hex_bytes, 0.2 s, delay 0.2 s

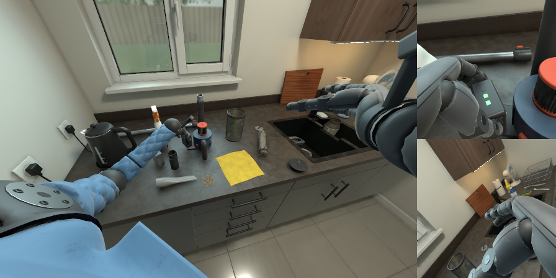R 225 124 290, -37 37 85, 91 -6 42, 96, tips 17 -13 122, 29 106 124, 6 107 125, -18 107 121. L -130 500 658, 38 88 28, 59 0 -81, 59, tips 15 -13 125, 27 -89 125, 6 -90 125, -16 -87 121. Camera 607, 0 62 78, 100 0 0

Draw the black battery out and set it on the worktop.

800800800800800800000800800800800800800800800800800800800800800800800800800883800800800800800800800800800800800800
